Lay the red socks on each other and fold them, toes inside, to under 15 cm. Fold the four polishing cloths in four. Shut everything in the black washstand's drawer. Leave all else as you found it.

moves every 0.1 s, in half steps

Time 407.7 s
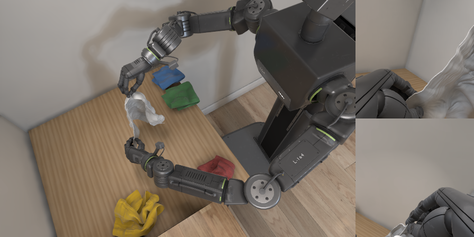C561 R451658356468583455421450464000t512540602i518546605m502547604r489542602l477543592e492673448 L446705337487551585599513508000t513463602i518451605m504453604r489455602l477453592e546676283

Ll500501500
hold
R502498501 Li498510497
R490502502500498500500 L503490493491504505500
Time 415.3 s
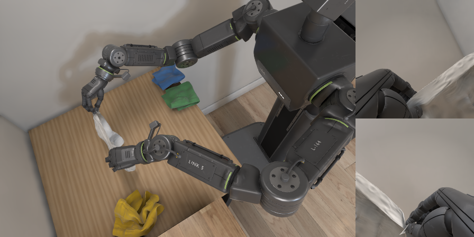C561 R415679356485586452432456442000t512540602i518546605m502547604r489542602l477543592e494686422 L439679311453587515587544522000t512462602i518451606m504453604r489457602l477455592e548640276

Rt506527482
hold
hold
hold
hold
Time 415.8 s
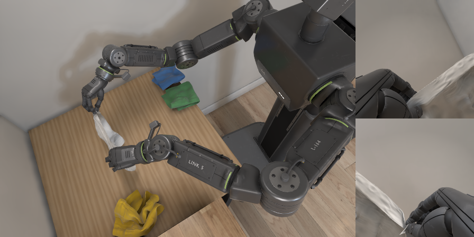C561 R415679356485587452432456442000t512540602i518546605m502547604r489542602l477543592e495687421 L439679311453587515587544522000t512462602i518451606m504453604r489457602l477455592e548640276

R474498485 L474502485
R445500471 L446504469
R421502456 L423506455
R423506455 L423510455
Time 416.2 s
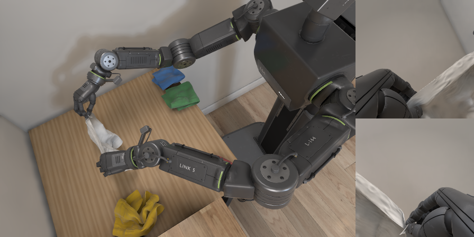C561 R408680352485587452432456442000t512540602i518546605m502547604r489542602l477543592e492680416 L433680308453587515588543522000t512462602i518451606m504453604r489457602l477455592e544640280

R473522482501500503500 L473524480e479514524
R535538514502498505500i499480490 L534540512497502503500e513526479
R584554543502496505500 L584554539e538536449
R629586566502494505500 L627586563495504502500e557568430
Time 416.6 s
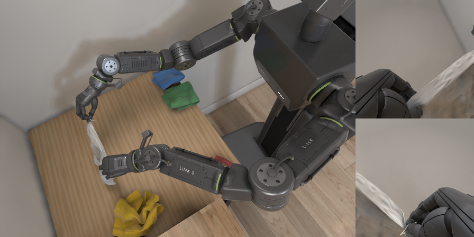C561 R410687352484587453433455441000t512540602i517546605m502547604r489542602l477543592e493682416 L435687308453587514588544521000t512462602i518451606m504453604r489457602l477455592e544643280

R666630586500492504500e617676615 L665628583495506502500e568602431
R691668598500490504500 L688664595497506503500e571630443
R703688601500488504500 L700684602496506505500e572644461
R699684599502488505500 L695678598496508505500e566642482
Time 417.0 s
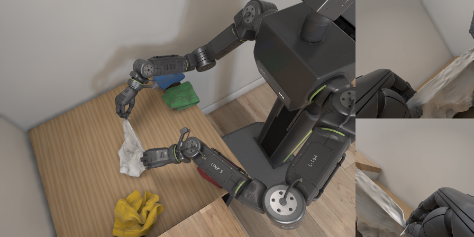C561 R438713367483586452437453438000t512540602i517546605m502547604r489542602l477543592e514710436 L463713322452587512587546517000t512462602i518451606m504453604r489457602l477455592e554661270

R685666592502486505500 L684664593e559630498
R664634579502488505500 L664632581497508503500e552608506
R645600568500488504500 L644602570497508501500e544586509
R619568553501488503500 L620570556497508501500e536562508
